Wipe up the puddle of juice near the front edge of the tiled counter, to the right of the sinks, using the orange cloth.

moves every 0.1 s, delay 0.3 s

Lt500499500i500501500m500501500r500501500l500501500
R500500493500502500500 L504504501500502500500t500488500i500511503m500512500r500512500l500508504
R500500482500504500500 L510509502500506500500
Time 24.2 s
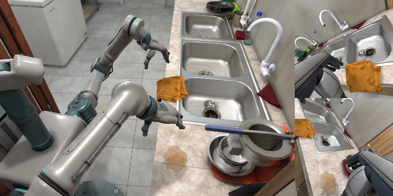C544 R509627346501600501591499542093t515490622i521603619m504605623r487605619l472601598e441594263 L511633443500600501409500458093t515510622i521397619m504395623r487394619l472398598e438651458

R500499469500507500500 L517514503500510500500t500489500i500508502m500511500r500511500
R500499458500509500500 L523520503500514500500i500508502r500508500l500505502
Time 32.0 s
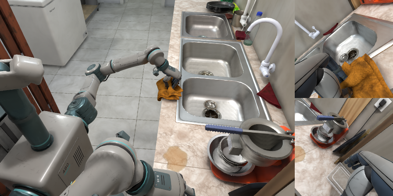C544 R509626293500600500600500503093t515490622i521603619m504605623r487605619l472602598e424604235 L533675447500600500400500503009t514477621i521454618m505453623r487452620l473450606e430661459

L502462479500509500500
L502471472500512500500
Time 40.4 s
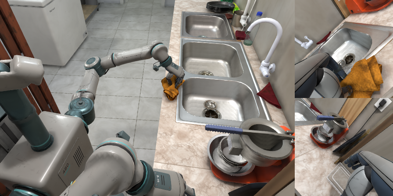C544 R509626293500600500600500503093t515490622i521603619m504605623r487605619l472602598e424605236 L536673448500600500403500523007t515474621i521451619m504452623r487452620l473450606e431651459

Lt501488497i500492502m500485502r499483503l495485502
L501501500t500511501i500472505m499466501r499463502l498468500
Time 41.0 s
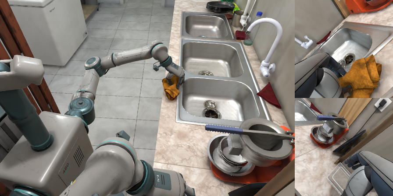C544 R509626293500600500600500503093t515490622i521603619m504605623r487605619l472602598e424605236 L536673448500600500403500523029t515475621i522434623m503429626r486427623l469427608e431651459

L499494500t500511498
L500491500r500496499l501498499
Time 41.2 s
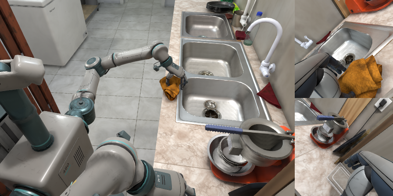C544 R509626293500600500600500503093t515490622i521603619m504605623r487605619l472602598e424605236 L536673448500600500403500523056t515487622i521418624m504414624r486415622l470416606e431651459

L500487500t499497501
L500478500t499492502
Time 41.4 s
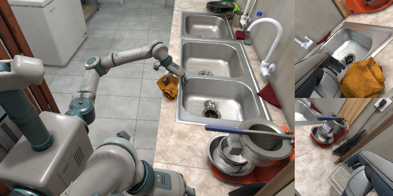C544 R509626293500600500600500503093t515490622i521603619m504605623r487605619l472602598e424605236 L536672448500600500403500523077t516502621i521410623m504410623r488412620l472411604e432651459

L499469500t500492502
L497466501t500494501
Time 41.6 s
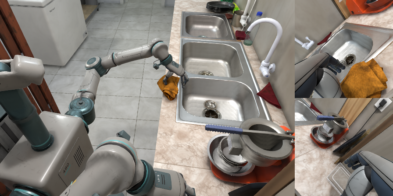C544 R509626293500600500600500503093t515490622i521603619m504605623r487605619l472602598e424605236 L536669448500600500403500523080t516504620i521410623m504409623r488410620l472410604e432651459

L494467503t500497500
L491468505
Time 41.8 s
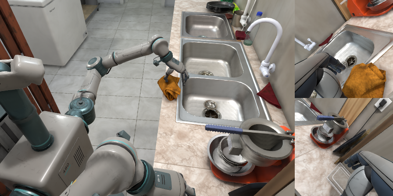C544 R509626293500600500600500503093t515490622i521603619m504605623r487605619l472602598e424605236 L536664448500600500403500523074t515499622i521410623m504409623r488409620l472409604e434651459

L489469507e512501499
L490476506e512505500
